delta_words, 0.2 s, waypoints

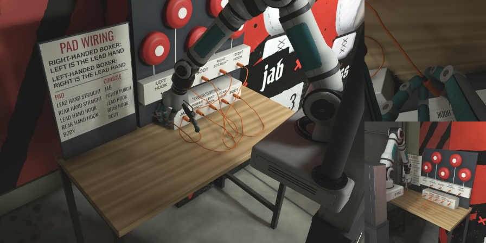R -48 769 1143, -28 95 12, -91 -30 29, 88, tips 0 -119 127, 12 -4 147, 12 13 146, -14 13 146, -12 -4 146. Base. Camera 942, 0 56 83, 100 -1 0

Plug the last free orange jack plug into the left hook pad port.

R right 3 up 14 away 46 tipnear 1 cw 15 tipleft 2 close 15t500500500i501500500m485499495r515499495l499500500 B500500500
